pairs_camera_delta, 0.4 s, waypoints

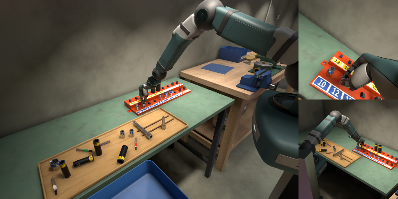R -38 7 1001, -7 90 42, -56 -39 73, 5, tips 15 32 125, 15 60 126, 7 45 63. Base. Camera 554, -3 -87 -49

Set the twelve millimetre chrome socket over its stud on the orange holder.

position x=-1 y=+7 z=+3 rotation rx=+0.0 ry=+0.1 rz=+0.0 grip=-5 thumb thumb_x=+2 thumb_y=+13 thumb_z=-4 index index_x=+2 index_y=-13 index_z=-4 middle middle_x=+0 middle_y=+0 middle_z=+0
